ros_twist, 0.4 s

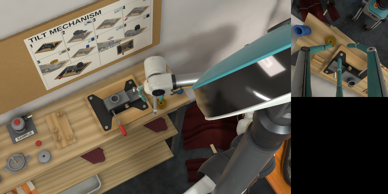R 503 -245 60, 1 0 -100, 6 100 0, 62, tips 0 -37 200, 32 18 200, -32 19 199. Base. Camera -82 255 1610, 36 -28 -89, -62 -79 0

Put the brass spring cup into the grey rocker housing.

twist: {linear: {x: -0.001, y: -0.060, z: -0.036}, angular: {x: -0.01, y: 0.00, z: 0.03}}
gripper: {position: 0.062}
thumb: {thumb_x: 0.000, thumb_y: 0.000, thumb_z: 0.000}
index: {index_x: 0.000, index_y: 0.000, index_z: 0.000}
middle: {middle_x: 0.000, middle_y: 0.000, middle_z: 0.000}
cmd_vel: {linear: {x: 0.000, y: 0.000}, angular: {z: 0.000}}
